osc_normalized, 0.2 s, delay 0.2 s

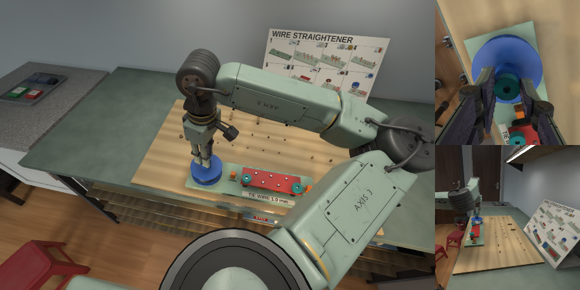R 535 116 880, 0 0 -100, 96 -27 0, 26. Base. Camera 231 16 1315, 62 13 -77, 21 -98 0

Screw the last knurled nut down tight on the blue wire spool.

[-0.003, -0.001, -0.002, 0.000, 0.000, 0.000, 0.61, 0.000, 0.000, 0.000]
